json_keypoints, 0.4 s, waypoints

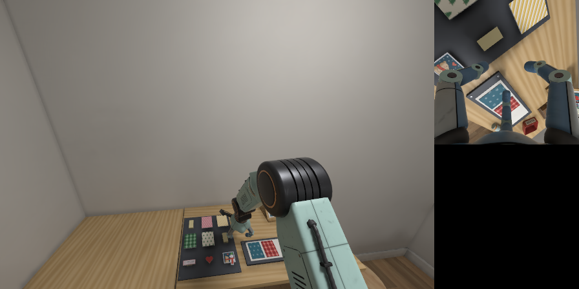R 544 -136 74, 31 -14 -94, 19 -96 21, 70, tips 0 -43 146, 37 21 146, -37 21 146. Base. Camera 58 175 739, 87 -35 -34, -37 -93 0
{"arm": {"points": [506.4, -119.2, 187.0, 535.1, -92.9, 64.9, 552.6, -179.6, 83.7], "thumb": [0.0, -43.4, 146.5], "index": [37.4, 21.4, 146.3], "middle": [-37.4, 21.2, 146.3]}, "base": [0.0, 0.0, 0.000]}

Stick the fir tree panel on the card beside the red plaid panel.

{"arm": {"points": [565.1, -15.7, 170.7, 596.4, 15.3, 50.1, 613.4, -72.7, 66.3], "thumb": [0.0, -43.4, 147.2], "index": [37.7, 21.7, 146.3], "middle": [-37.8, 21.3, 146.3]}, "base": [-0.2, -0.1, 0.000]}
